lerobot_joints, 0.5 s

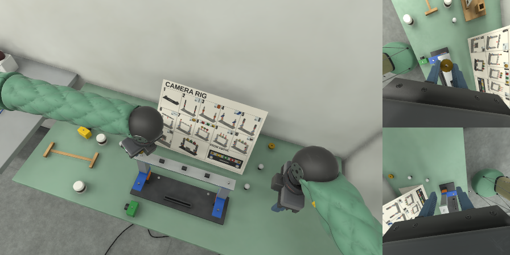R joints 116 75 -114 111 -84 88 -57, 676 -514 316, 0 0 -100, -100 -1 0, 48. L joints 91 17 -90 103 81 -101 145, 710 -87 272, 13 21 -97, 87 -50 1, 29. Torso joints 730. Base. Camera 384 -304 978, 54 11 -83, 30 -95 8
{"right_j1.pos": 116.0, "right_j2.pos": 75.3, "right_j3.pos": -114.1, "right_j4.pos": 110.7, "right_j5.pos": -84.2, "right_j6.pos": 88.5, "right_j7.pos": -56.8, "right_grip.pos": 44, "left_j1.pos": 90.5, "left_j2.pos": 17.4, "left_j3.pos": -90.5, "left_j4.pos": 103.1, "left_j5.pos": 81.4, "left_j6.pos": -101.1, "left_j7.pos": 145.1, "left_grip.pos": 26, "t1.pos": 729.5, "forward.pos": 0.0, "left.pos": 0.0, "turn_left.pos": 0.0}

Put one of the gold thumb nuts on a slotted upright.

{"right_j1.pos": 116.0, "right_j2.pos": 75.4, "right_j3.pos": -114.1, "right_j4.pos": 110.7, "right_j5.pos": -84.2, "right_j6.pos": 88.4, "right_j7.pos": -56.8, "right_grip.pos": 44, "left_j1.pos": 90.1, "left_j2.pos": 17.4, "left_j3.pos": -90.7, "left_j4.pos": 103.1, "left_j5.pos": 81.1, "left_j6.pos": -100.8, "left_j7.pos": 145.2, "left_grip.pos": 16, "t1.pos": 729.5, "forward.pos": 0.0, "left.pos": -0.1, "turn_left.pos": 0.0}
